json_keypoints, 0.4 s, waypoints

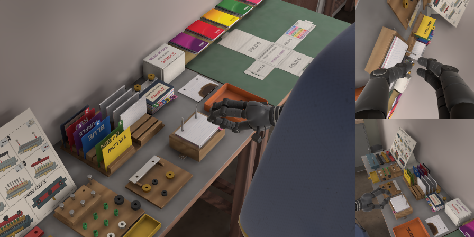R 590 -145 948, 79 51 -34, 12 42 90, 11, tips 0 -18 176, 15 16 178, -15 16 178. Base. Camera -295 657 2028, 59 -44 -67, -59 -81 0
{"arm": {"points": [495.0, -206.6, 989.2, 587.7, -151.8, 934.0, 591.4, -138.7, 962.1], "thumb": [0.0, -17.6, 176.5], "index": [15.2, 16.1, 177.9], "middle": [-15.2, 16.1, 178.2]}, "base": [0.0, 0.0, 0.000]}

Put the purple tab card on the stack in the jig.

{"arm": {"points": [564.1, -179.4, 1025.9, 634.3, -107.2, 958.9, 628.9, -87.0, 982.3], "thumb": [0.0, -17.2, 176.5], "index": [15.2, 16.3, 177.8], "middle": [-15.2, 16.4, 178.2]}, "base": [0.0, -0.1, 0.000]}
